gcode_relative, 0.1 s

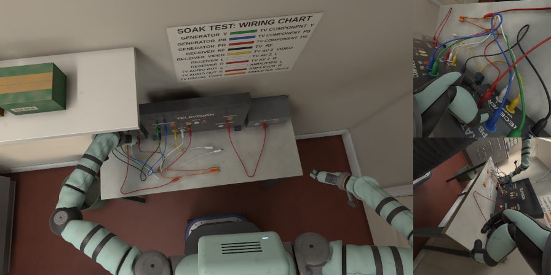R 344 -404 125, 39 -12 -91, 29 96 0, 8, tips 15 24 90, 15 54 92, 5 36 62. L 576 359 101, 37 34 -86, 1 93 37, 1, tips 15 -29 90, 15 -48 93, 6 -37 54. Base. Camera 226 63 1218, 28 -3 -96, -11 -99 0

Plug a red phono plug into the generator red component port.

T1 G91 G1 X0.0 Y0.0 Z0.0 A0.0 B0.0 C0.0 S8.3
T2 G91 G1 X0.7 Y0.3 Z0.9 A0.1 B0.2 C-0.5 S0.0
